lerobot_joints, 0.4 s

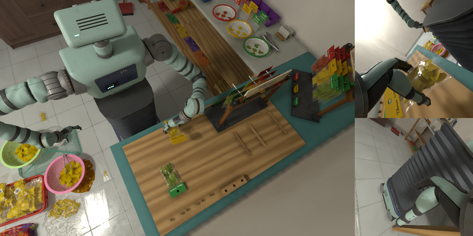R joints -20 99 -47 123 -75 35 38, 63 -379 696, 1 0 -100, -50 87 -1, 81, tips 13 -10 103, 18 89 104, 3 90 105. L joints 30 41 -15 123 -130 104 103, 385 132 872, 7 -12 -99, 10 99 -11, 72, tips 13 6 104, 18 -83 105, 3 -75 105. Torso joints 204. Base. Camera 663 -43 1749, -33 24 -91, 51 86 4
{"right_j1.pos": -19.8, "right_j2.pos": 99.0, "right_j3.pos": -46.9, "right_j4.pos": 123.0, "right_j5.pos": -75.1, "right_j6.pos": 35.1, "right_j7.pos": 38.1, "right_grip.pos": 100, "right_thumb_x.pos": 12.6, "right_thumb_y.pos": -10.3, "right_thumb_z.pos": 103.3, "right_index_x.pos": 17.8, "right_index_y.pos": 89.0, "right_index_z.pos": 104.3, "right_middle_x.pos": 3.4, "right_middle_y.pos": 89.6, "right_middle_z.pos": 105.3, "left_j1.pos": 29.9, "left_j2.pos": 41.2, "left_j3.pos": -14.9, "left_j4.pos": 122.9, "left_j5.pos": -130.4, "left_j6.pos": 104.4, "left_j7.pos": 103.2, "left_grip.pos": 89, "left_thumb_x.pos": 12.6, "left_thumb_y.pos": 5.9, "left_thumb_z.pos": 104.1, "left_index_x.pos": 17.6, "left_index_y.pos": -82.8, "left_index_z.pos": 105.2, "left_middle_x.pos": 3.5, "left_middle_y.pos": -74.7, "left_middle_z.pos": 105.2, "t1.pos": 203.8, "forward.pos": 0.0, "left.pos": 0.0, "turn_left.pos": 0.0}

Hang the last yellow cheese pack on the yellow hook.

{"right_j1.pos": -19.8, "right_j2.pos": 99.1, "right_j3.pos": -46.9, "right_j4.pos": 123.1, "right_j5.pos": -75.1, "right_j6.pos": 35.1, "right_j7.pos": 38.1, "right_grip.pos": 100, "right_thumb_x.pos": 12.6, "right_thumb_y.pos": -10.3, "right_thumb_z.pos": 103.3, "right_index_x.pos": 17.8, "right_index_y.pos": 89.0, "right_index_z.pos": 104.3, "right_middle_x.pos": 3.4, "right_middle_y.pos": 89.6, "right_middle_z.pos": 105.3, "left_j1.pos": 9.0, "left_j2.pos": 49.1, "left_j3.pos": 7.1, "left_j4.pos": 128.6, "left_j5.pos": -116.9, "left_j6.pos": 99.0, "left_j7.pos": 82.1, "left_grip.pos": 71, "left_thumb_x.pos": 12.8, "left_thumb_y.pos": -2.5, "left_thumb_z.pos": 105.5, "left_index_x.pos": 17.4, "left_index_y.pos": -78.2, "left_index_z.pos": 106.4, "left_middle_x.pos": 3.4, "left_middle_y.pos": -73.0, "left_middle_z.pos": 105.2, "t1.pos": 203.3, "forward.pos": 0.0, "left.pos": 0.0, "turn_left.pos": 0.0}
